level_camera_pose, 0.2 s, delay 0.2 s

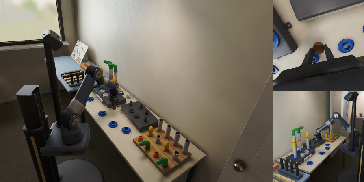R -141 986 1406, 0 100 -1, 55 -1 -83, 38. Base. Camera 1085, 4 49 87, 100 -8 0
R465746601500600499555499417038 B500500500

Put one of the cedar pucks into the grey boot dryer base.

R488742599500600499553499415029
